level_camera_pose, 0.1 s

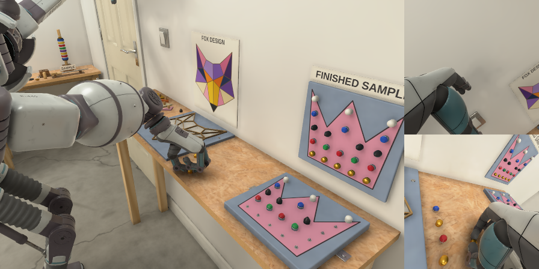R -53 505 731, 0 100 0, 98 0 -21, 0, tips 24 44 133, 27 73 136, 9 54 93. L -284 0 1247, 30 93 19, -83 36 -42, 119, tips 22 14 152, 30 -130 154, 6 -130 154. Base. Camera 1346, -1 46 89, 100 3 0
R487626433500600500598500479000t500500500i500500500m500500500 L429500562530593519417536458119t500500500i500500500m500500500 B500500500

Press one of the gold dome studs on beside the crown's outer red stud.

Rt501503497i501495497m500499497
